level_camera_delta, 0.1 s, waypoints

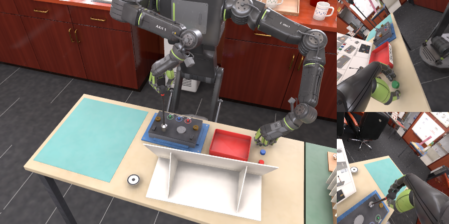R -37 706 863, 0 100 -1, -100 0 -9, 13, tips 16 33 124, 24 60 125, 6 62 125, -10 41 58, -21 40 53. L 398 974 811, 0 100 0, 100 0 -6, 35, tips 15 -22 124, 23 -73 125, 7 -69 125, -10 -40 63, -22 -40 57. Base. Camera 1789, -1 69 72, 100 2 0

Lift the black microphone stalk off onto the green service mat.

R500500502500448500487t500512496i499493498m500494498r500501498l500501498 L500501500500500500486t500488498i500506500m499504499r500500501l501500500 B500500500
